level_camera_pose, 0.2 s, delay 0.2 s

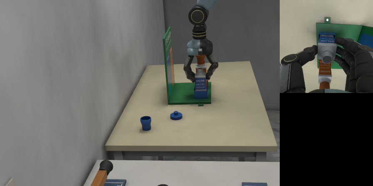R 223 550 1569, -1 100 0, -98 -1 18, 43, tips 0 -32 174, 30 32 177, 0 34 178, -30 32 177. Base. Camera 1465, -4 36 93, 99 10 0
R556637642499600500402499518043t500500500i500500500m500500500r500500500 B500500500

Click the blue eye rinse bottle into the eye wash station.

R556636642500600500402500518028t500533488i500483495m500480495r500482495
